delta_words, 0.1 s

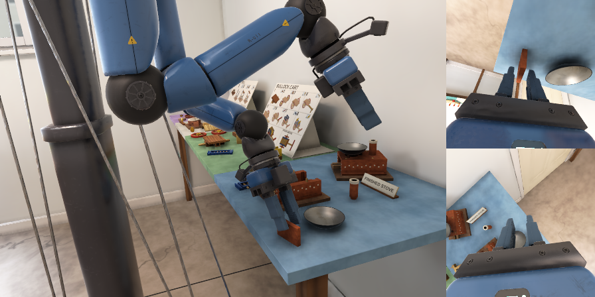R 260 119 539, 49 86 -12, -25 0 -97, 26. L 110 331 559, 26 87 -43, 85 0 53, 28. Base. Camera 376, -2 27 96, 100 9 0

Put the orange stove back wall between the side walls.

R right 0 L right 0 close 22 B500500500
